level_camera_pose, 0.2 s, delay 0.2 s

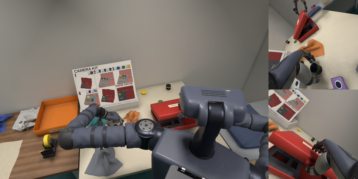R 248 823 743, -7 94 33, -19 -34 92, 60, tips 15 9 124, 21 84 125, 4 84 125, -13 85 121, -27 87 109. L -189 936 731, 0 100 0, -96 0 -28, 50, tips 15 -14 124, 24 -79 125, 7 -79 126, -10 -40 66, -21 -39 59. Base. Camera 977, -4 64 76, 100 7 0
R562706436493594533481466592060t500500500i500500500m500500500r500500500l500500500 L453734433500600500404500472050t500500500i500500500m500500500r500500500l500500500 B500500500

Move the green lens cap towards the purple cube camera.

R562706436493594533481466592057t501502500 L456721436500600500404500471054t500502500i500498500m500497500
